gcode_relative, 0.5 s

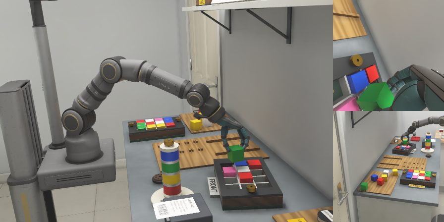R 586 -286 1038, 2 -33 -94, 100 8 0, 36, tips 12 14 104, 18 63 105, 3 63 105. Base. Camera 223 -1306 1493, 13 95 -28, 99 -16 -7

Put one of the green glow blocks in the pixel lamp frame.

G91 G1 X1.6 Y-85.1 Z-17.0 A-0.2 B-0.3 C-11.9 S21.1
